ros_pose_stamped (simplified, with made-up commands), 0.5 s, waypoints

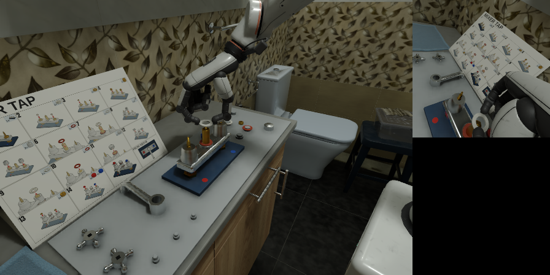R 605 99 142, -9 10 -99, 71 71 1, 17, tips 24 38 155, 25 90 157, 9 62 96, -14 59 85, -30 57 77. Base. Camera 192 515 453, 60 -61 -52, -72 -69 -2
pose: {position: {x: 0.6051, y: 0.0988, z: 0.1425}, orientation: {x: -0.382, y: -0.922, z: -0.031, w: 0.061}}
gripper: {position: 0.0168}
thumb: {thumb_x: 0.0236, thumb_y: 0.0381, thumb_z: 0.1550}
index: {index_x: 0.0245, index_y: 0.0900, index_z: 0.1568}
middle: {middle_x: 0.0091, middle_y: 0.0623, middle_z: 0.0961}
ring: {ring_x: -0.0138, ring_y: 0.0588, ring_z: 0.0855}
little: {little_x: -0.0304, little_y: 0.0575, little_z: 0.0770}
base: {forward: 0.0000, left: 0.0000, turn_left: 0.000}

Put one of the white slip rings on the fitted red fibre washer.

pose: {position: {x: 0.6061, y: 0.0993, z: 0.1267}, orientation: {x: -0.382, y: -0.922, z: -0.031, w: 0.061}}
gripper: {position: 0.0019}
thumb: {thumb_x: 0.0232, thumb_y: 0.0411, thumb_z: 0.1541}
index: {index_x: 0.0248, index_y: 0.0869, index_z: 0.1557}
middle: {middle_x: 0.0091, middle_y: 0.0623, middle_z: 0.0962}
ring: {ring_x: -0.0139, ring_y: 0.0589, ring_z: 0.0857}
little: {little_x: -0.0300, little_y: 0.0578, little_z: 0.0764}
base: {forward: 0.0001, left: 0.0000, turn_left: 0.000}
